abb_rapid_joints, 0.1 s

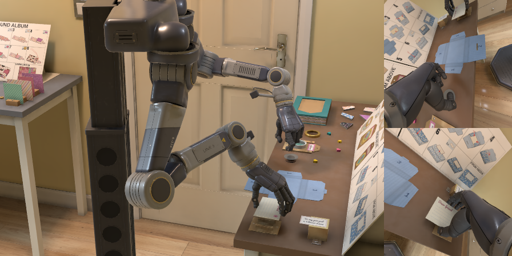R joints -75 -34 37 123 -15 -78 66, 346 -195 50, 2 0 -100, 94 -34 2, 66, tips 15 6 124, 21 87 125, 4 87 125, -13 86 121, -27 83 109. L joints 60 55 -93 91 77 -65 -46, 444 169 63, -3 10 -99, -30 95 10, 24, tips 16 -20 106, 17 -74 108, 6 -43 74, -10 -40 66, -21 -39 59. Torso joints 630. Base. Camera 100 -1560 857, 2 92 -38, 100 -2 -1
T_ROB_R: MoveAbsJ [-74.8,-33.9,37.5,123.3,-14.6,-78.3,66.4], vmax, fine, tool0;
T_ROB_R: g_MoveTo 66.4;
T_ROB_R: Set_thumb [15.4,5.7,124.4];
T_ROB_R: Set_index [21.0,86.9,125.2];
T_ROB_R: Set_middle [4.1,87.1,125.1];
T_ROB_R: Set_ring [-12.6,86.4,121.4];
T_ROB_R: Set_little [-27.3,83.4,109.0];
T_ROB_L: MoveAbsJ [60.4,55.1,-93.1,90.8,77.0,-64.9,-45.8], vmax, fine, tool0;
T_ROB_L: g_MoveTo 23.7;
T_ROB_L: Set_thumb [16.5,-19.9,106.5];
T_ROB_L: Set_index [16.8,-74.1,107.8];
T_ROB_L: Set_middle [6.1,-43.3,74.1];
T_ROB_L: Set_ring [-9.7,-40.1,66.4];
T_ROB_L: Set_little [-21.4,-39.1,59.3];
Set_torso [630.2];
Set_base [0.0,0.0,0.0];

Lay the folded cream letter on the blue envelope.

T_ROB_R: MoveAbsJ [-79.6,-22.9,41.0,121.0,-18.6,-84.8,61.6], vmax, fine, tool0;
T_ROB_R: g_MoveTo 51.9;
T_ROB_R: Set_thumb [15.3,13.5,124.5];
T_ROB_R: Set_index [20.9,82.2,125.3];
T_ROB_R: Set_middle [4.1,85.1,125.0];
T_ROB_R: Set_ring [-12.5,85.2,121.4];
T_ROB_L: MoveAbsJ [60.4,55.2,-93.1,90.8,77.0,-64.9,-45.8], vmax, fine, tool0;
T_ROB_L: g_MoveTo 23.8;
T_ROB_L: Set_thumb [16.4,-19.8,106.9];
T_ROB_L: Set_index [16.9,-74.2,107.9];
T_ROB_L: Set_middle [6.1,-43.3,74.2];
T_ROB_L: Set_ring [-9.7,-40.1,66.5];
T_ROB_L: Set_little [-21.3,-39.1,59.3];
